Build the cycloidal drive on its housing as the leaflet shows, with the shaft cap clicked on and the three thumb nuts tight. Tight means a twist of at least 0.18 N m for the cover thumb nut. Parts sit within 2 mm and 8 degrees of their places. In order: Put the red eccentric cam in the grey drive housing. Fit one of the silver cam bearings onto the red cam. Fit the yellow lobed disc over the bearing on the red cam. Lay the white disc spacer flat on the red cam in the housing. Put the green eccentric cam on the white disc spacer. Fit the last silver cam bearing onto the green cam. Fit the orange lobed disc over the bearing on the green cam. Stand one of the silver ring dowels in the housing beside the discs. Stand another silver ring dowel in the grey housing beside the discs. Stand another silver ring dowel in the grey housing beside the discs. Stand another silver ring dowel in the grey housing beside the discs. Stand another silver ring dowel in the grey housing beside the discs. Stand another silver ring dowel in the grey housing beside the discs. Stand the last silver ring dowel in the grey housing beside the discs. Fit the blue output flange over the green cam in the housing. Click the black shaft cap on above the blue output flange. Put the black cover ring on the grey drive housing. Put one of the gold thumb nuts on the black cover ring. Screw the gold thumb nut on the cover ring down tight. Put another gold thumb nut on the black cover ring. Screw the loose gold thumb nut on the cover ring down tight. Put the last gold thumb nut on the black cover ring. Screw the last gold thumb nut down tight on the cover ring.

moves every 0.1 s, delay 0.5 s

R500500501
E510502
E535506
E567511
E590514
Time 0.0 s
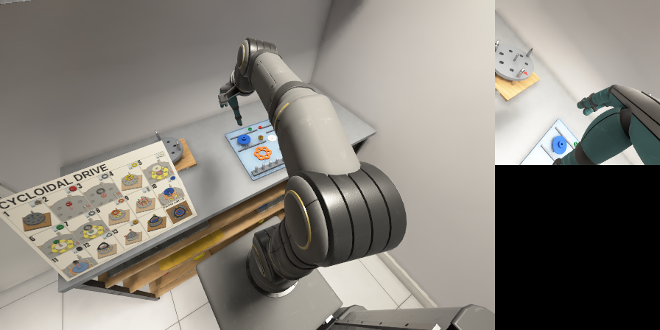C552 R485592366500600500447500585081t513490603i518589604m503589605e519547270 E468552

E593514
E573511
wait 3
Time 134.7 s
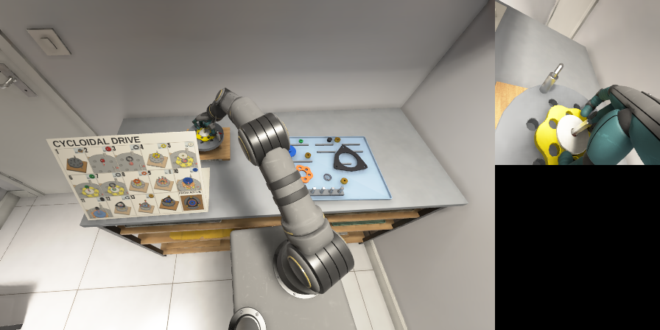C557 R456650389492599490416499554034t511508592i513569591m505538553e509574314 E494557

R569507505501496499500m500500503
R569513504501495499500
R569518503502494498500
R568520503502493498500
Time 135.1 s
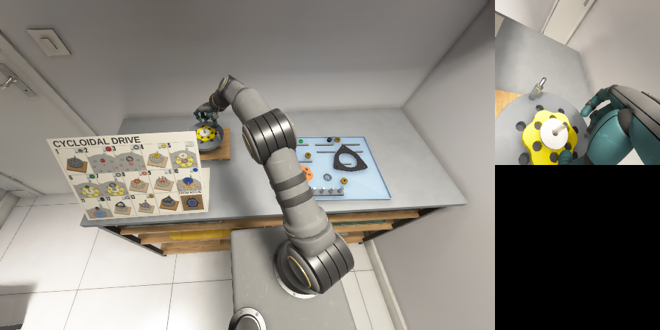C557 R462639390492599490416499554032t513509591i513570591m505536558e512569312 E494557

R568522502502493498500
R568522502502492498500
R567522502502493499500
R567522502503492499500e524515514
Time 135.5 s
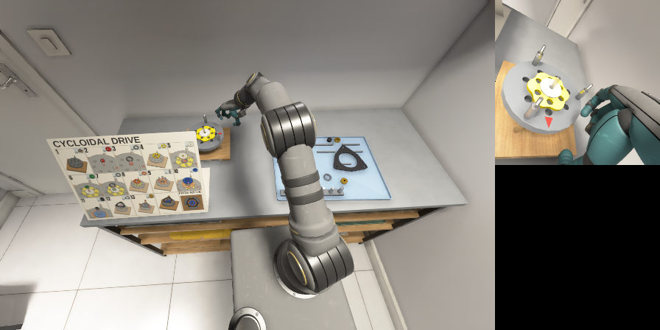C557 R484639392493599491414499551032t513509591i513570591m505536562e520566312 E494557

R567522502503493499500
R567523502503493498500
R567522502503493498500
R566522502502493498500
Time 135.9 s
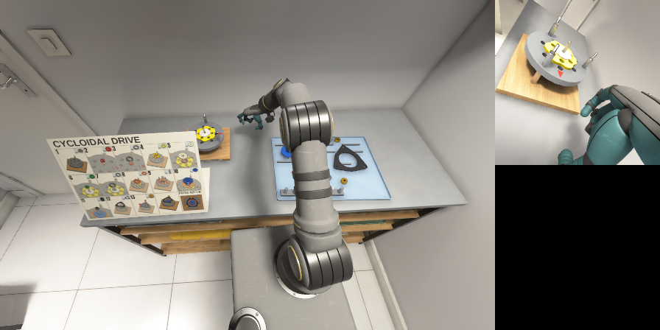C557 R506646392495600493411499545032t513509591i513570591m505536562e529567316 E494557

R563521501502493498500
R558520501502493499500
R550517501502494499500
R541514501502495499500
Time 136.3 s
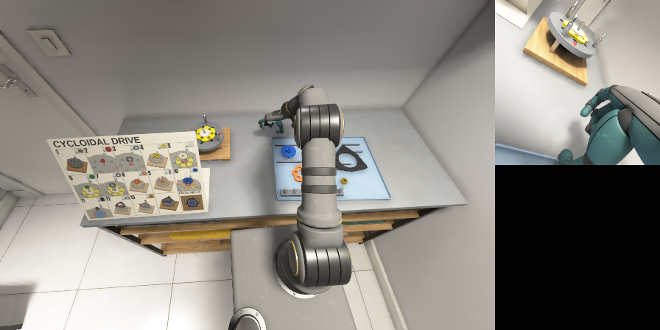C557 R527654393497600496407499537032t513509591i513570591m505536562e537573320 E494557

R530510501
R521507500501498499500
R512503500
R506501500
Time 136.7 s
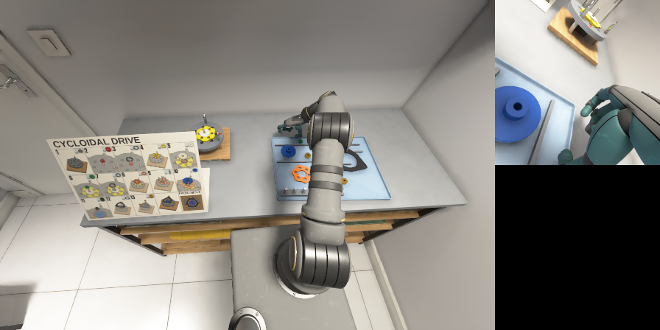C557 R548661394499600498404500529032t513509591i513570591m505536562e547582324 E494557

hold
hold
hold
hold
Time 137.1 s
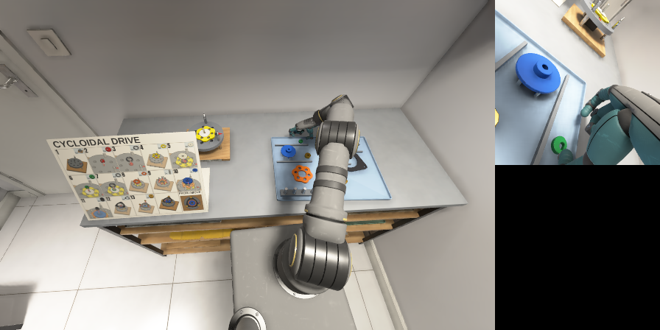C557 R559665394500600499403500525032t513509591i513570591m505536562e554589326 E494557

hold
R499500500
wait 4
R500504501501502500500t501505499i500495500
R501509501501503500500t502511499i501489500
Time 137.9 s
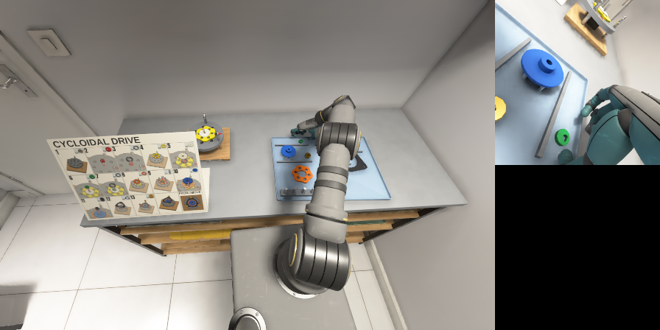C557 R561665394500600500403500525032t513509591i513570591m505536562e554590326 E494557

R501514501t500502500i500498500
R501515500t500507499i501493498m500500498
R500514501t500501500i500497500m500501500
R500511501i500496500m500500501
R500508500t501500500m500500501
R500505500t500502500
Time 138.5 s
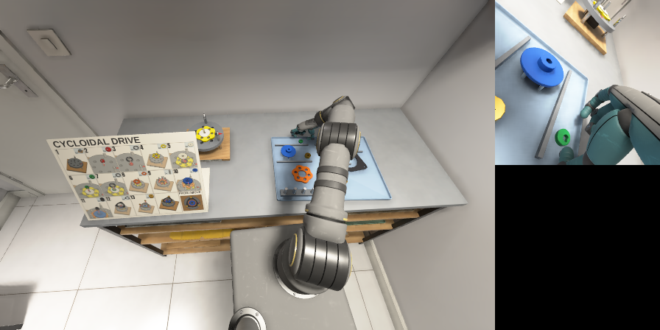C557 R561666394500600500403500526025t513513591i513565592m505536562e554590326 E494557

Rt500505498i501494498m500500499
Rt501511497i502488496m500500497
Rt501511497i502488496
Rt500498501i499505502m500500501
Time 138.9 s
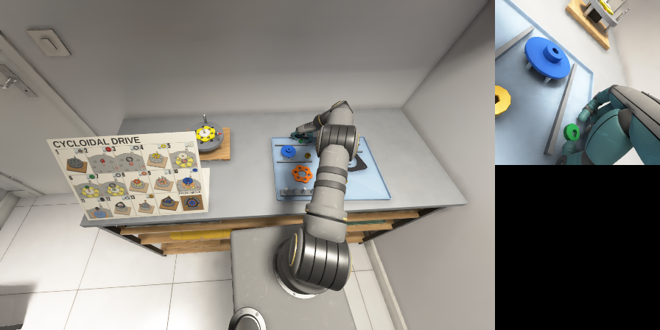C557 R561671394500600500404500527019t514517590i514560591m505537562e555592326 E494557

Rt500496502i499508503
Rt500495502i499509503
Rt500495502
Rt500500501i499500502
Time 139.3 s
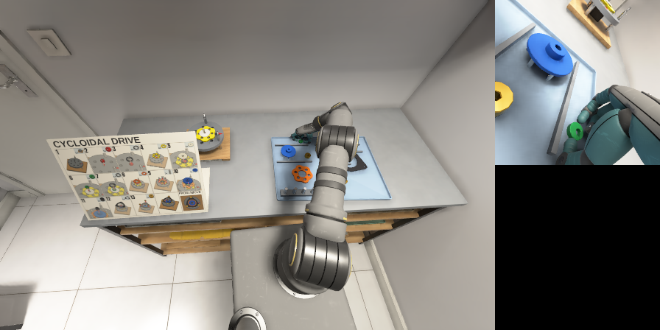C557 R561672394500600501404500527011t514522589i515554589m505537561e555593326 E494557

Rt500504500i500496501
hold
R501502500t501505499i501495500
Ri501495501
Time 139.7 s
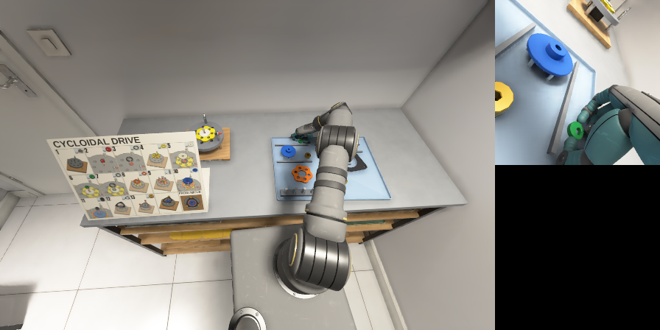C557 R561672394500600501404500527014t514521590i515557591m505537562e555593326 E494557

Rt500502500
Rt500498500i500499500
Rt500501499i500498499m500500498
Rm500500497
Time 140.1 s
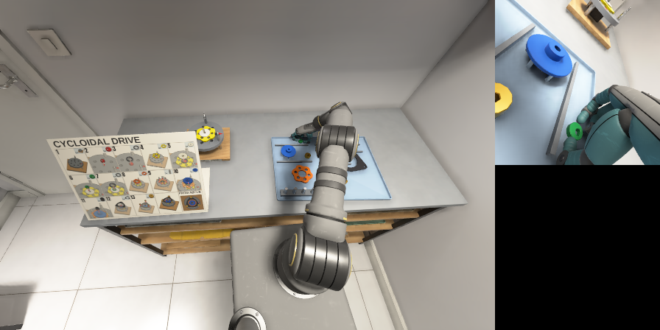C557 R560675394500600501404500527011t514523591i514556591m505537562e555596326 E494557

Rt500504499i500497499
Rm500500497
Rm500500497
hold
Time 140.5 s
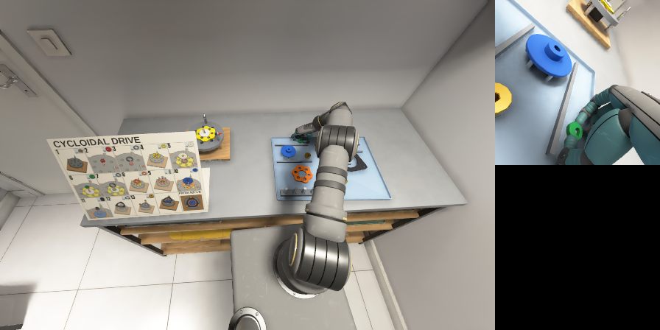C557 R561672395500600501404500527009t514524591i515553592m505537562e555593326 E494557

R500500500i500496499m500500497
hold
R500499500
R501497500
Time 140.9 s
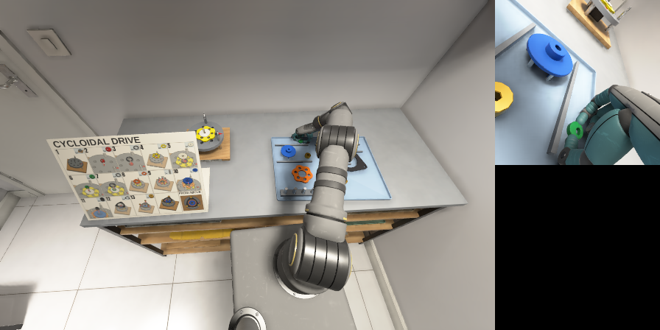C557 R561672394500600501404500527008t514524590i515553591m505537558e555593326 E494557

R501495500
R501492500
R500490500
R500487500
R500487500
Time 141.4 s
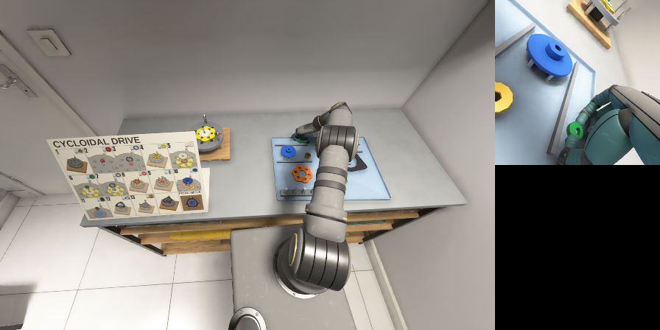C557 R561672394500600501404500527008t514524590i515552591m505537555e555593326 E494557

R500486500
R500489500
hold
hold
